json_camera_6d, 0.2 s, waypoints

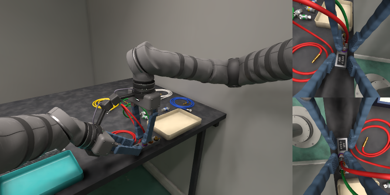R -10 128 581, -2 92 39, -68 -30 67, 14. L -43 159 573, 63 35 69, 61 32 -73, 27. Camera 396, 1 -92 -39
{"right": {"position": [-0.010, 0.128, 0.581], "rotation": [-0.734, 0.256, -0.629, -0.679, -0.298, 0.671], "gripper": 0.014}, "left": {"position": [-0.043, 0.159, 0.573], "rotation": [0.479, -0.878, 0.012, 0.608, 0.322, -0.725], "gripper": 0.027}}

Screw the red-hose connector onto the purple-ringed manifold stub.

{"right": {"position": [-0.005, 0.129, 0.578], "rotation": [-0.229, 0.377, -0.897, -0.973, -0.103, 0.205], "gripper": 0.014}, "left": {"position": [-0.042, 0.159, 0.573], "rotation": [0.479, -0.878, 0.013, 0.608, 0.321, -0.726], "gripper": 0.017}}
